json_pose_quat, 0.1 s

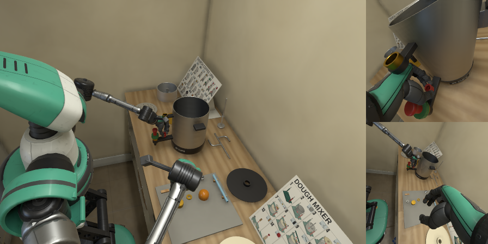R 369 -176 394, -15 10 -98, 56 83 0, 31, tips 15 24 124, 23 69 126, 6 70 126, -10 40 66, -21 39 59. L 472 356 115, 13 -11 -98, -69 -73 -1, 13, tips 15 -30 125, 24 -56 126, 6 -59 125, -10 -43 56, -22 -42 51. Base. Camera 215 -615 1034, 27 72 -64, 95 -30 6
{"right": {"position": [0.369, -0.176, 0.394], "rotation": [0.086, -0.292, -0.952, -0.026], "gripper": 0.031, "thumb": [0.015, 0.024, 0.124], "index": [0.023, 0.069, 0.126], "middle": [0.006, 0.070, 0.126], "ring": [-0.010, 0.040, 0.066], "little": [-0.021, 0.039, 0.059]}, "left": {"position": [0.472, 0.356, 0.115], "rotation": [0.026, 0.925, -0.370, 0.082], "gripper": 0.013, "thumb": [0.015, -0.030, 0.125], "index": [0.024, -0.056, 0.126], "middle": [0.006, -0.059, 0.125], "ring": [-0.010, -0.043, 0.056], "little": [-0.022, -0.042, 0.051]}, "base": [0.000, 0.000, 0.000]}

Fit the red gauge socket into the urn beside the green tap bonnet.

{"right": {"gripper": 0.030, "ring": [-0.010, 0.041, 0.066]}, "left": {"position": [0.472, 0.356, 0.114], "rotation": [0.028, 0.925, -0.370, 0.082], "gripper": 0.000, "thumb": [0.017, -0.045, 0.120], "index": [0.022, -0.048, 0.123], "middle": [0.006, -0.053, 0.122], "ring": [-0.011, -0.044, 0.055]}}
